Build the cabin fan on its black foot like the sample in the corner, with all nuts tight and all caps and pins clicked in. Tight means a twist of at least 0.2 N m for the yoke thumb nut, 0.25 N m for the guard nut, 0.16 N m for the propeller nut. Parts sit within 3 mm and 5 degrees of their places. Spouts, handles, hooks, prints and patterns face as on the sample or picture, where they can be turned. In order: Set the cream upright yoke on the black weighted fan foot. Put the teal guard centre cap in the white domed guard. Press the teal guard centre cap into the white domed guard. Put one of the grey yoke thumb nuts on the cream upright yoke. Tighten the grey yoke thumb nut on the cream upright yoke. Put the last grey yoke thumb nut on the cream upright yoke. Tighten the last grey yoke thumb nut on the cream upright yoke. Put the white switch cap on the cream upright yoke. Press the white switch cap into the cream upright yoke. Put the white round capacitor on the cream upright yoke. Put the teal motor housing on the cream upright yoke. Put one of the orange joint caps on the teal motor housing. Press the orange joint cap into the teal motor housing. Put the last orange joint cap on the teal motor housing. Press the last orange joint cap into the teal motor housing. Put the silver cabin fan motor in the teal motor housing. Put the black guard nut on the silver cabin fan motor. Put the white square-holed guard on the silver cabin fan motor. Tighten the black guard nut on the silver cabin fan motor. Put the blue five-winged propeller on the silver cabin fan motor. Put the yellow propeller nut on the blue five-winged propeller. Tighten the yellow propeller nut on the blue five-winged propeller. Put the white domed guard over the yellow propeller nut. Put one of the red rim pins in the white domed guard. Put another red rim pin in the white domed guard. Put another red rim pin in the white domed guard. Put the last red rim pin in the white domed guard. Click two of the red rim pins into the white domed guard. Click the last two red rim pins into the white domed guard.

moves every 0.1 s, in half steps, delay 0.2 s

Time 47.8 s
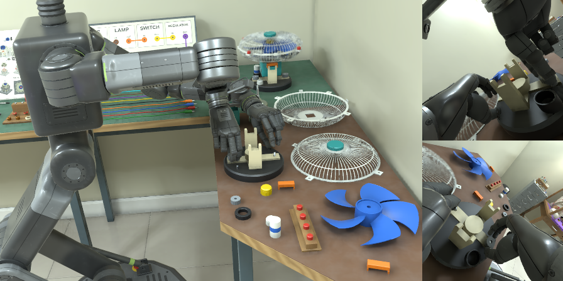C528 R505660528500600500543500410029t515525625i524568626m507569626r490540566l479539559e498574483 L535659538527578444466562571029t515475624i524431625m506431626r490460566l479461560e445633612

R498498499500460500500
R500498500500490500500
hold
hold
Rt500504500i500496500m500496500
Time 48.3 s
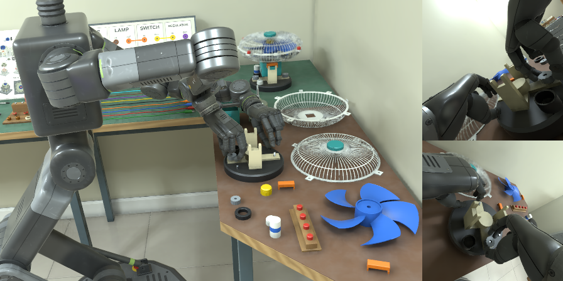C528 R505660528500600500578500438029t515525625i524568626m507569626r490540566l479539559e498570479 L535659538527578444466562571029t515475624i524431625m506431626r490460566l479461560e445633612

Rt500506500i500494500m500494500
Rt500506500i500494500m500494500
Rt500500499i500494500m500494500
Rt500502499i500498499m500498499
Rt500510498i499496499m499496498r500500499l500500499
Rt501519495i499493497m499493496r500500497l500500497
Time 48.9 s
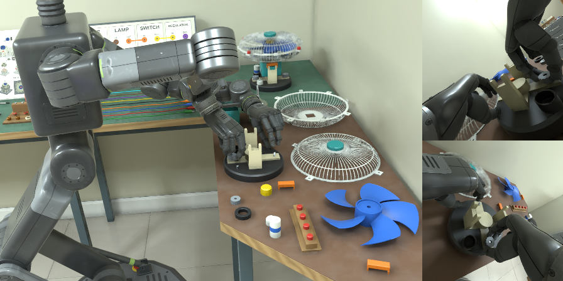C528 R505660528500600500578500438020t515527624i524562626m507562626r490540566l479539559e498570479 L535659538527578444466562571029t515475624i524431625m506431626r490460566l479461560e445633612

Rt502523493i498490497m499490496
Rr500500497l501500497
Rr500500497
R500498500500506500500l501501498
R500498500500542500500r500500497l500500498
R500500500500580500500 Lt498516501
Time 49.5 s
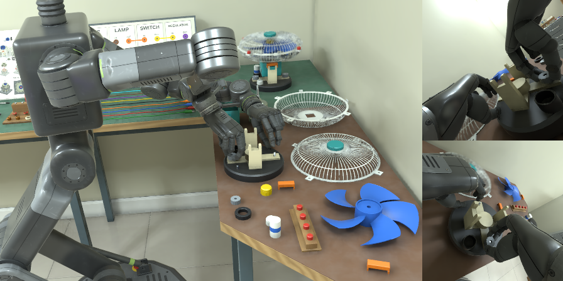C528 R505660528500600500577500436017t515530624i523562626m506561625r490540561l479540555e498570480 L535659538527578444466562571029t515475624i524431625m506431626r490460566l479461560e445633612

R500500500500598500500t502521493r500501497l500500498
R498498499500602500500
R498498499500604500500e499530515
R498500499499604502500r499501499l500501499e499522511
R498498499500604500500e500506504
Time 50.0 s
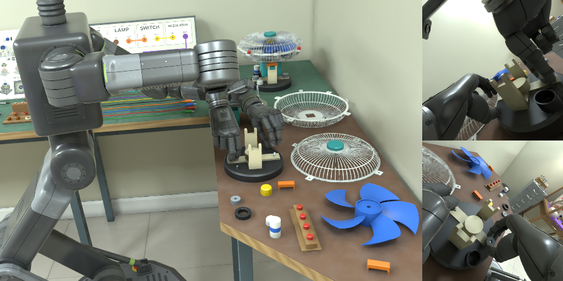C528 R505660528500600500504500400016t514530624i523561626m506562626r490541558l479540552e498579485 L535659538527578444466562571029t515475624i524431625m506431626r490460566l479461560e445633612

R498498499500604500500
R498498499500604500500i499490496r500501499l500501499
R498498499500602500500
R500498500500604500500e501512452
R500498500500604500500
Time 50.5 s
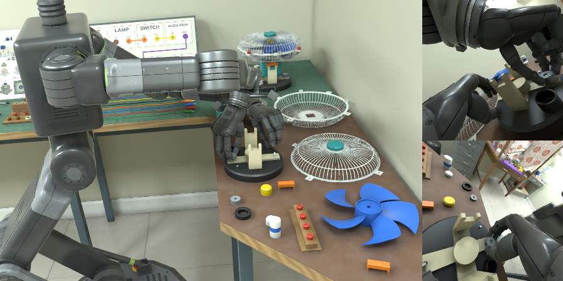C528 R505660528500600499422499438016t514530624i524561625m506562626r490542556l478542551e498583481 L535659538527578444466562571029t515475624i524431625m506431626r490460566l479461560e445633612

R500498500501604498500 Lt497516502
R498498499501602498500
R498498499502604501500 Lt497516501
R500498500502604501500
R500498500500604500500t504520494i497490497r500501500
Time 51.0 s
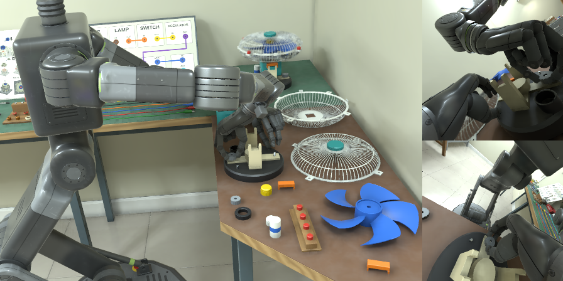C528 R505660528500600500404500527016t514530624i525561625m506562626r490542556l478542551e497585462 L535659538527578444466562571029t515475624i524431625m506431626r490460566l479461560e445632612

R500498500500596500500
R499498502500562500500
R499498502500524500500
hold
hold
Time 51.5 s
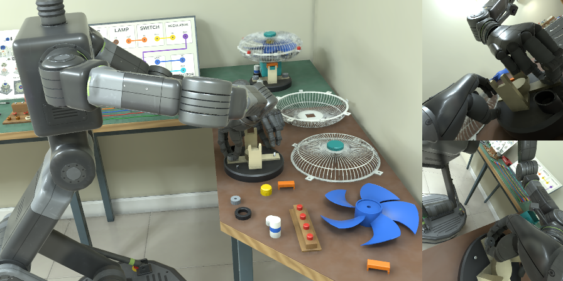C528 R505660528499600500441499580016t514530624i523562625m505562626r490543556l478542551e492583446 L535659538527578444466562571029t515475624i524431625m506431626r490460566l479461560e445633612

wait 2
Rt502510497i499494498m500495498
Rt500499500i500499500m500499500
Ri500501500m500501500
Rt500499500i500502500m500502500
Rt500499500i500502500m500502500
Rt500498500i500503500m500503500
Rt500496500i500504500m500504500r500499502l500499503
Rt501498500r500498506
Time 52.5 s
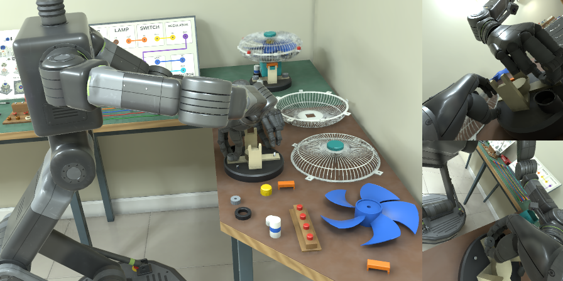C528 R505660528499600500440500580023t514527625i524565626m506565626r490543556l478542551e492583446 L535659538527578444466562571029t515475624i524431625m506431626r490460566l479461560e445633612

Rr500499505l501498506 Lt497515502
Rl500499503
R500500500500478500500r500500502l500500503
R500500500500438500500m501500500r500500502l500500502
R499498502500408500500r500500502 Lt498516501
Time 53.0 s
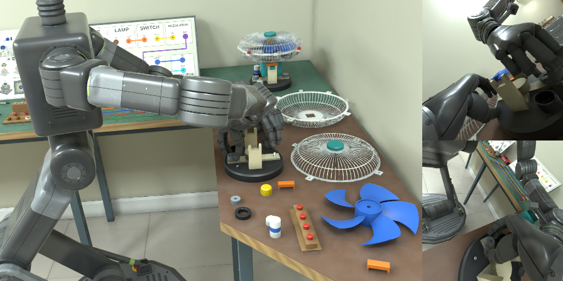C528 R505660528500600500436500577028t515525625i524568626m506568626r490541562l478540557e492583447 L535659538527578444466562571029t515475625i524431625m506431626r490460566l479461560e445632612

R498498504500396500500r500500502
R499498502500394500500l501500501
R499498502500396500500 L499514502
R500498500498396499500r500499501 Lt497516500
R500498500498396499500l500499501
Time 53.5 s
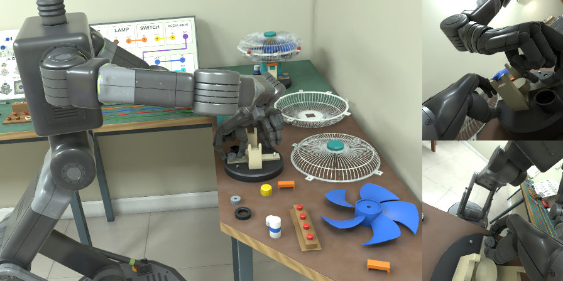C528 R505660528499600501400499498028t515525625i524568626m507568626r490541565l479540559e498586468 L535659538527578444466562571029t516475625i524431625m506431626r490460566l479461560e445632612

R500498500498396499500r500499501 Lt497516500
R498500499500396500500
R498498499500396500500e499474544
R498498499498396499500
R497498501499396497500 Lt496516502
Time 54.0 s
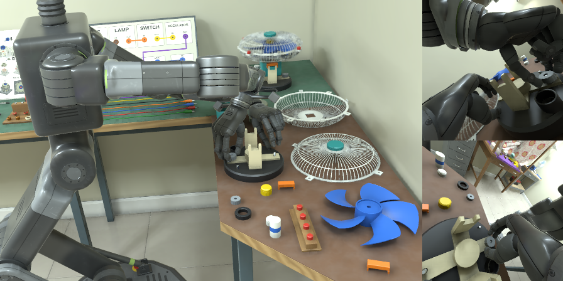C528 R505660528499600500443500418028t515525625i524568626m507568626r490540566l479539560e498582484 L535659538527578444466562571029t516475623i524431625m506431626r490460566l479461560e445633612

R497500501500398500500
R500498500500398500500 Lt496515502
R500498500500398500500
R498498499500396500500
R499500497500396500500
